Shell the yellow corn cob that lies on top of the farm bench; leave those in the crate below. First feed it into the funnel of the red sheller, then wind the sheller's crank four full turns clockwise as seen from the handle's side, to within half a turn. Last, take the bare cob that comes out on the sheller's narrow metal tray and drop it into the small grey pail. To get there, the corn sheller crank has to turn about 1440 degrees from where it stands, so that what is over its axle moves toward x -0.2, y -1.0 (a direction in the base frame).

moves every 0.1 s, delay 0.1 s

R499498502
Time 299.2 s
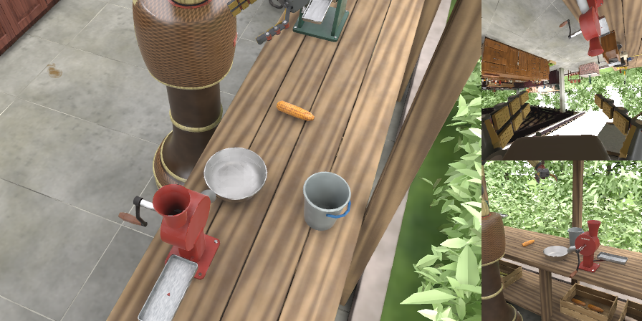C554 R503686491418535456547500412132e495605583

R499499502
R499503502e503506498
R499508501e503512498
R499512501e503517498
R499515501e503520498
R498519502e503522498
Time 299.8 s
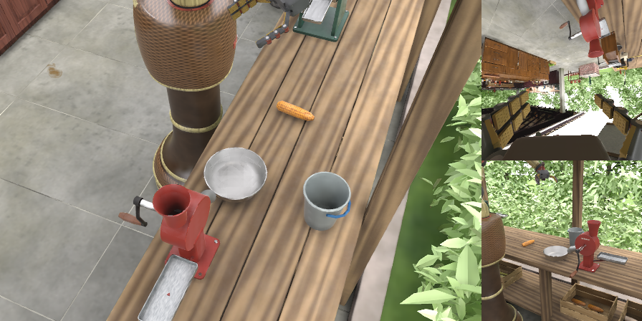C554 R503690491418535456547500412132e496611583

R498524502e504524497
R499524502e504524497
R499521502e504524497
R499520502e503523498
R499519502e503523498
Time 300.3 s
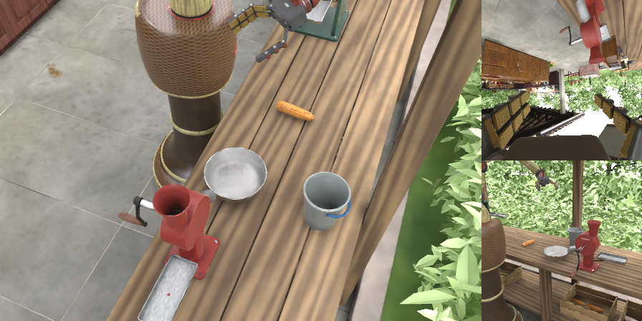C554 R503703491417535456547500412132e496622582

R499519502e503523498
R499519501e503523498
R499519501e503523498
R499518501e502523498
R499519502e503523498
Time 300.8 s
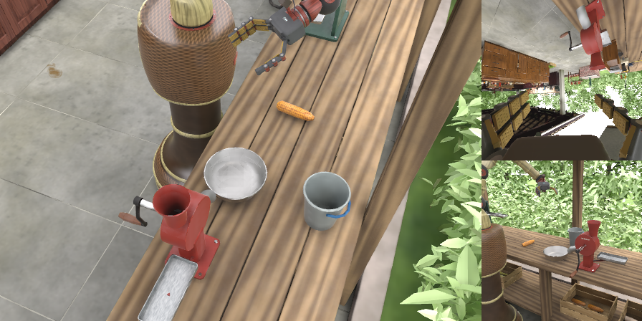C554 R503714491418535456547500412132e496633582

R499519502e503522498
R499519502e503522498
R499518501e502522498
R499518501e502522498
R499517501e502522498
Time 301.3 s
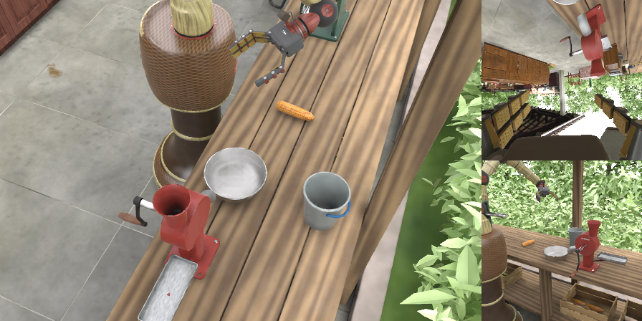C554 R503725491418535456547500412132e496644582

R498519502e503522498
R498519502e503522498
R499518502e503522498
R499518501e503522498
R499517501e502521499
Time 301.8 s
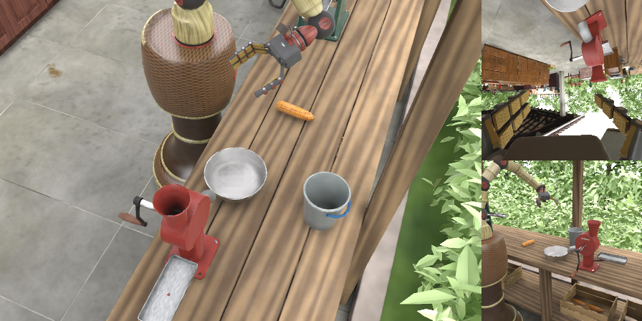C554 R503735491417535456547500412132e496655582

R499517501e502521499
R499518502e503522498
R499518502e503522498
R499518502e503522498
R499517501e502521499
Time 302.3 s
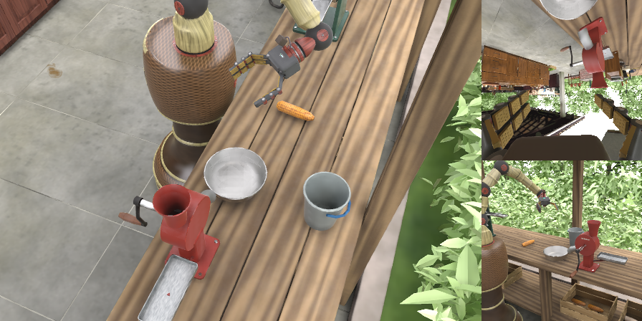C554 R503745491417535456547500412132e496665582

R499518501e503522498
R499517501e502521498
R499515502e502520499
R499509502e501517500
R499504502e501511500
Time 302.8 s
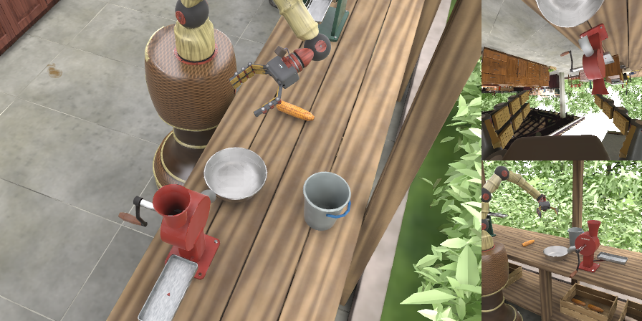C554 R503755491417535456547500412132e496675583

R499500501
hold
hold
hold
hold
R501502505500501497460
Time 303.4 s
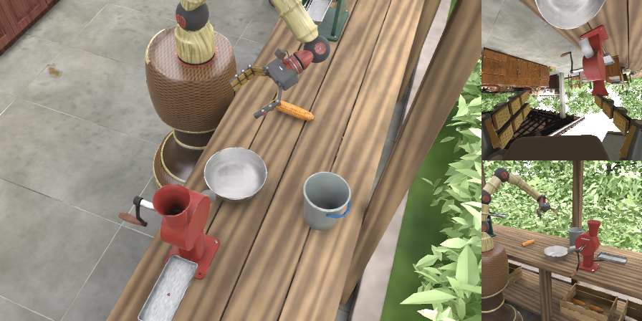C554 R503756491418535456547500412132e496675583

R502506509501502494460
R504510514502503490460
R505514517503504487500
R506517520504506484500
R507520522504506482500
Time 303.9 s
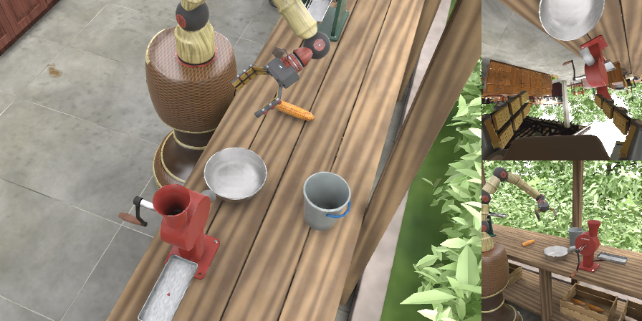C554 R505761497422549461543496410130e493673585

R508520523504506481460
R508520524504507482461
R508519523504507482500
R509520523505507481500
R509519523505507481500
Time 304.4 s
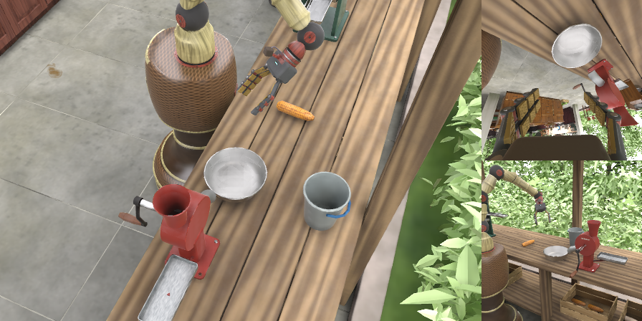C554 R510773508438574473529490405088e486669590

R510519523504507482500
R510519523504507482500
R511519523504507482500
R510519523505508482500
R511519523505508482500
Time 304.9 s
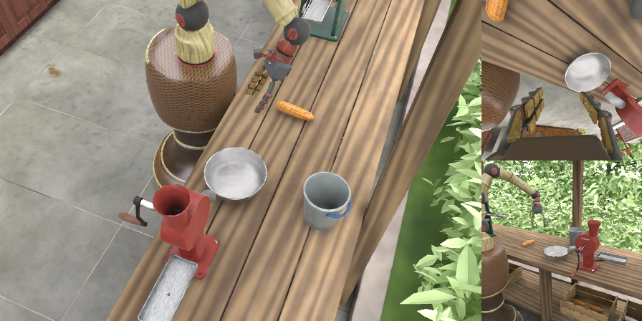C554 R516783520462592486514490401080e479667595

R511519523504508482500
R511519524504508482500
R512519525504508482500
R512520524503508483500
R512520524503508483500
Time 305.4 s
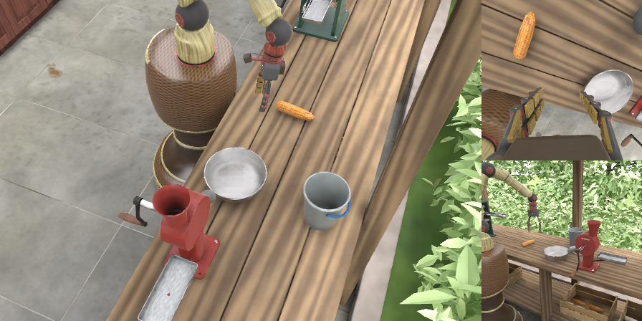C554 R523794532492600496496495400080e472665600

R513520525503508482500
R514520526503509482500
R514520527503510483500
R515520528502511484500
R516520529502511484500
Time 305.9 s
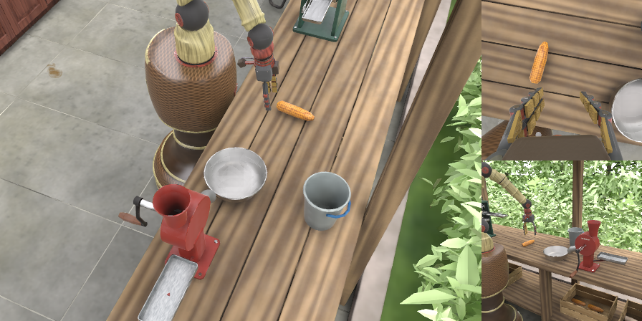C554 R531806544521598499479503402080e468666604

R516520530502512485500
R516520530501513486500
R515519530500512488500
R513516528500512490500
R510512522501510492500
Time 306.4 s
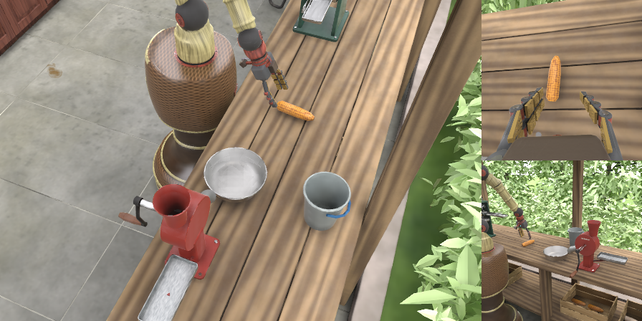C554 R539817559543590492459512410080e464673611

R507508516501507494500
R504503509
hold
R500499500
hold
